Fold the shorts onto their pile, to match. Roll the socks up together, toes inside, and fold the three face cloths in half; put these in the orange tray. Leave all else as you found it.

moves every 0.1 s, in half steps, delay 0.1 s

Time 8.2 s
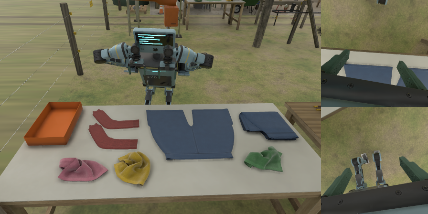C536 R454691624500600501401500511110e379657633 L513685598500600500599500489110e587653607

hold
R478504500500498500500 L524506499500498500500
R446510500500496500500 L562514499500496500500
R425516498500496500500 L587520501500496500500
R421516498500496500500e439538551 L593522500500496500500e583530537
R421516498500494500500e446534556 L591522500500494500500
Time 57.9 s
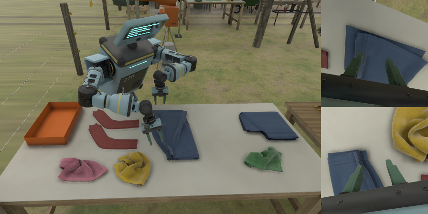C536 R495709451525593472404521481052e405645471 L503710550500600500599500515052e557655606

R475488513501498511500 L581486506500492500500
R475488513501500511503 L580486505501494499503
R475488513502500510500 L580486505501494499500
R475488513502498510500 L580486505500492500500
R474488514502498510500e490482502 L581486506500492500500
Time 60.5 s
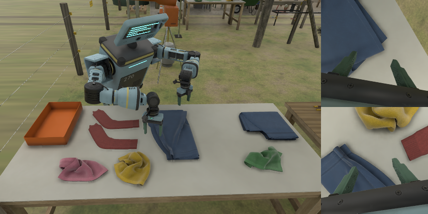C536 R491708466499598481404505528079e415642473 L541708548500600500577500564079e564653622

R529516516504534496500 L470516489500474500500
R529514516506534497504 L467516489500474500504
R530514514504534496500 L470514489500474500500e492502479
R529518516504534496504 L470516489500476500504
R529516516504534496500 L470514489500474500500
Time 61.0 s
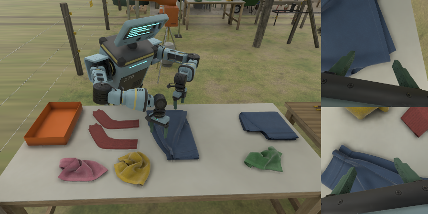C536 R499712470497599485419506558087e424644475 L532713545500600500558500581087e562656616

R530514514506534497504 L467516489500474500504
R529516516506534497500 L470516489500474500500
R529516516504536496504 L470516489500474500504
R530516514504534496500 L470516489499474499500
R530516514505534494504 L470516489497474500503
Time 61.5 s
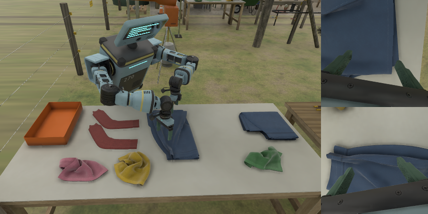C536 R507717474496600491443505582099e433647478 L524717542500600501536499593099e559659610

R530514514505534494500 L470516489499474501500
R529514516506534497503 L470514489500476500504
R529516516506534497500 L470516489500476500500
R530516514504534496504 L470516489500474500504
R532516515504534496500 L470516489500474500500
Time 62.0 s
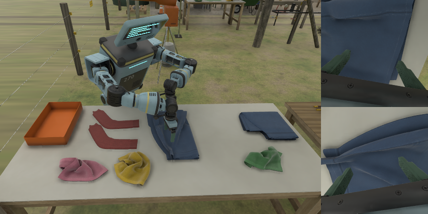C536 R515721478498600497473502596106e440651482 L515721539500600500512500599106e556662605

R530514514504532496500 L473514489500476500500
R517508508503520497500 L483508492500484500500
hold
hold
hold
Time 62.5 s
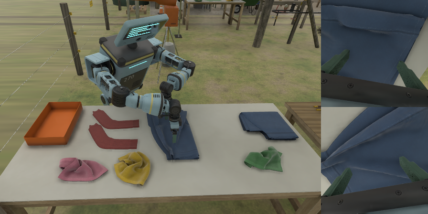C536 R521724481500600500495500600110e445654485 L510724536500600500495500600110e553665601

R500516500 L499516501
R500532500 L496530502
R500538500 L494536500
R501530499 L494532497
R500520500 L496520499
